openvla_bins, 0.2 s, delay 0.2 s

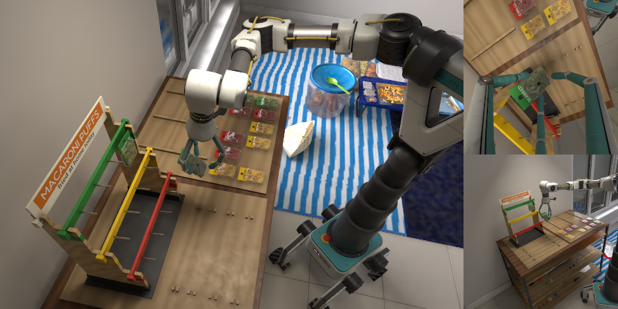R -95 27 956, -10 61 79, 31 77 -56, 58, tips 0 -36 199, 29 17 199, -32 19 200. Base. Camera 1020, 4 -62 -79

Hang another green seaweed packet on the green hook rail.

116 147 98 133 108 143 63 128 128 128 128 128 128 128 128 128 128 128 128
